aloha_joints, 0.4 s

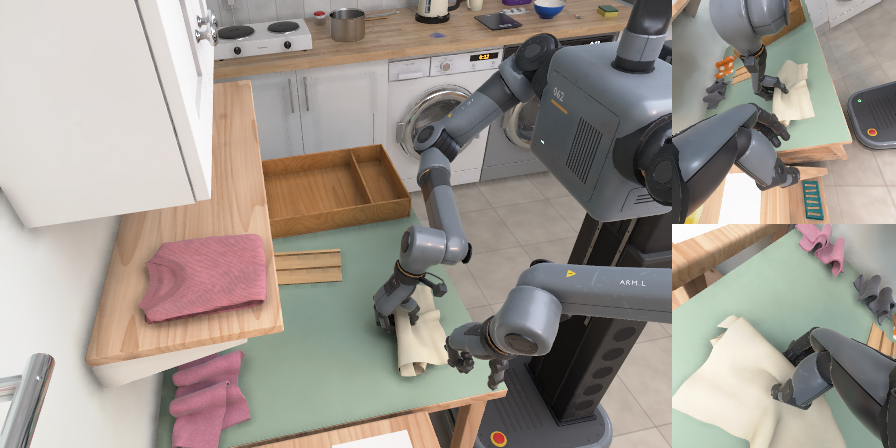R joints 45 18 -73 93 30 -84 81, 464 85 848, -34 -1 -94, 94 2 -34, 21, tips 17 27 123, 25 65 124, 6 65 124, -14 62 121. L joints 12 104 -34 135 96 -41 -27, 393 296 963, -10 19 -98, -43 88 21, 43, tips 17 -17 124, 26 -77 125, 6 -76 125, -13 -40 67. Torso joints 736. Base. Camera 681 720 1699, -9 -76 -64, -99 16 -5
[0.201, 1.810, -0.596, 2.361, 1.675, -0.721, -0.467, 0.45, 0.017, -0.017, 0.124, 0.026, -0.077, 0.125, 0.006, -0.076, 0.125, -0.013, -0.040, 0.067, 0.787, 0.307, -1.281, 1.626, 0.532, -1.462, 1.410, 0.22, 0.017, 0.027, 0.123, 0.025, 0.065, 0.124, 0.006, 0.065, 0.124, -0.014, 0.062, 0.121, 0.736, 0.000, 0.000, 0.000]

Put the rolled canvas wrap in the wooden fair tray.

[0.202, 1.809, -0.596, 2.360, 1.676, -0.722, -0.468, 0.44, 0.017, -0.017, 0.124, 0.026, -0.077, 0.125, 0.006, -0.076, 0.125, -0.013, -0.040, 0.067, 0.818, 0.261, -1.209, 1.519, 0.711, -1.497, 1.305, 0.06, 0.017, 0.034, 0.122, 0.025, 0.062, 0.124, 0.006, 0.064, 0.124, -0.014, 0.061, 0.121, 0.736, 0.000, 0.000, 0.000]
